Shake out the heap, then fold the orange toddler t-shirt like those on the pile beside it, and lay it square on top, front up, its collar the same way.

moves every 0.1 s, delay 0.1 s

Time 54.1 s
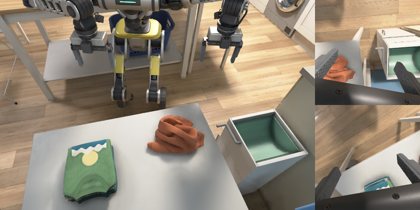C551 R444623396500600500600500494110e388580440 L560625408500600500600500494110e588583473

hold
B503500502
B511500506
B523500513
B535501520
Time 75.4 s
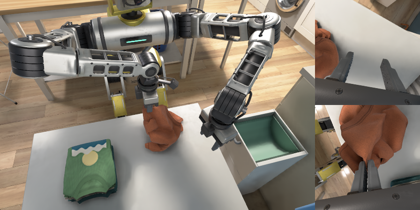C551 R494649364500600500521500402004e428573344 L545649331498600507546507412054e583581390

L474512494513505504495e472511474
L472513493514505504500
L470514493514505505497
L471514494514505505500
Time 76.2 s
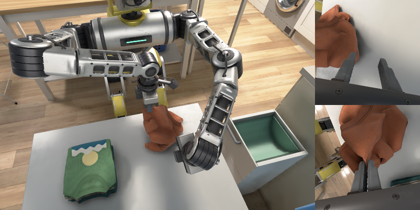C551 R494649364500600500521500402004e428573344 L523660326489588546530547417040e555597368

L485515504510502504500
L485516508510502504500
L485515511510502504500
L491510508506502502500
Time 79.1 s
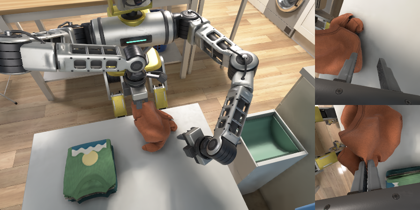C551 R484643363499600500529500404004e417572345 L526664338463579549548562438040e572604376

R492495499500498500500e490498503 L512498510498490499500
R493495499 L511498508498491499500
R494496499500499500500 L509499507498492499500
R495497499500498500500 L506500505499494500500
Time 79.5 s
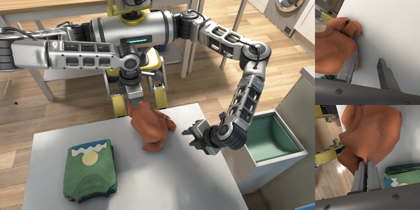C551 R481640362500600500531500405004e412570346 L531663342457581540559558444040e583602384

R496498499 L503499503
L501499502500499500500
hold
hold
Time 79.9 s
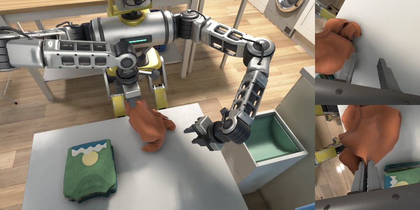C551 R479639362500600500533500406004e410571347 L533663344455582537562558447040e586601388

hold
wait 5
L500500500500498501504
R500499500 L499501501500496502509
L497501503501494503500
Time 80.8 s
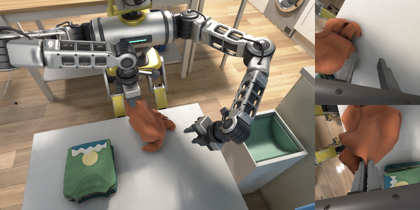C551 R479639362500600500533500406004e410571347 L533663344455581536563558448042e586601388

L496501504501491504508
R500500500 L495501505501489506500
L495501506502488507508
L494501507503487508500
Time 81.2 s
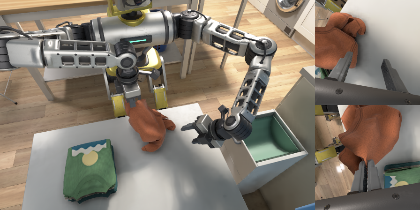C551 R479639362500600500533500406004e410570347 L531663345446578531565562456057e590603392

L493502507503486508506
L493502507504487508500
L493501507504488509505e509506514
L493501506503489509500
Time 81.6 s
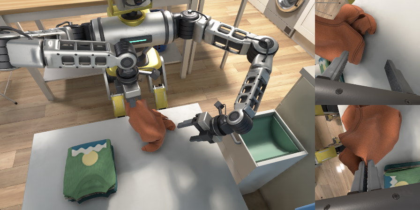C551 R479639362500600500533500406004e410570347 L528664348432570522564571472071e595607399

L493502506503490508503
L492503506503491507500
L491503506502492506503
L489504506502492506500
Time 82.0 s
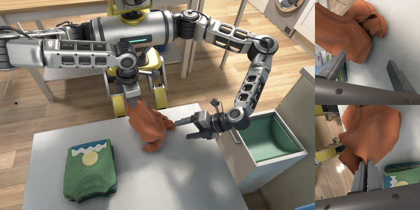C551 R479639362500600500533500406004e410570347 L525665351421560514558580485079e598609405

L488505505502492507500
L486506505502493507500
L485506505502493507504
L485505505501493507500e502514509
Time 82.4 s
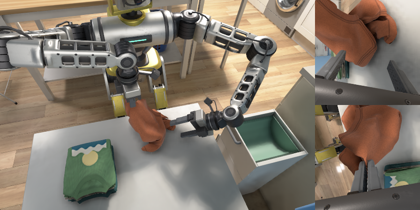C551 R479639362500600500533500406004e410570347 L520667353415552506552585494082e600613409

L486505505501494507500e501518509
L488505504501495505500e500517508
L490504503501496504500e499513505
L492503502501497503500e499509503
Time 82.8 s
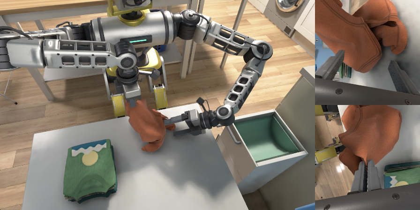C551 R479639362500600500533500406004e410570347 L514669355410544499544590499086e600620412

L494502502501498503500e499508503
hold
hold
hold
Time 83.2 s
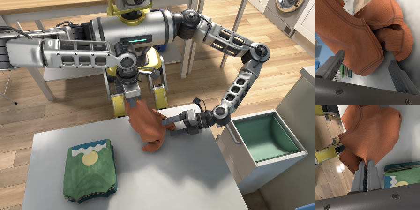C551 R479639362500600500533500406004e410570347 L511670356408540496540592502086e600623414

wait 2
L498501500
L497501500
L495502501
L493502501
L490502501500500500503
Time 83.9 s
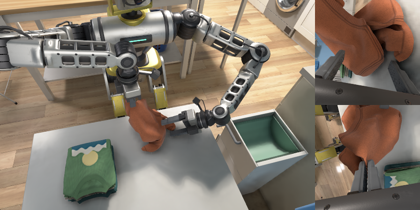C551 R479639362500600500533500406004e410570347 L511670356409541496541591502086e600623413

L488502501500500501503
L485503501
L483503501
L483503501
